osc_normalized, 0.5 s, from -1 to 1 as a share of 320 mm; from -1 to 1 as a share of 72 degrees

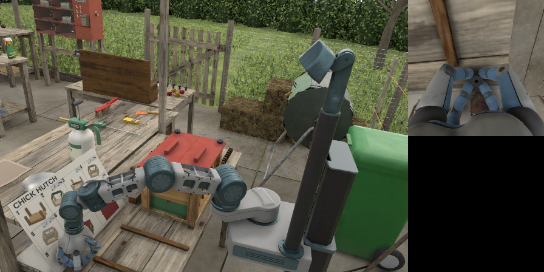R 667 353 22, 4 -1 -100, 83 56 3, 23, tips 0 -20 156, 22 0 156, 0 22 156, -20 0 156. Base. Camera 117 1011 950, 18 -87 -45, -97 -24 8

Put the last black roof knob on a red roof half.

[-0.053, -0.182, 0.246, -0.011, 0.007, 0.284, 0.89, 0.000, 0.000, 0.000, 0.000, 0.000, 0.000, 0.000, 0.000, 0.000, 0.000, 0.000, 0.000, 0.000, 0.000, 0.000]
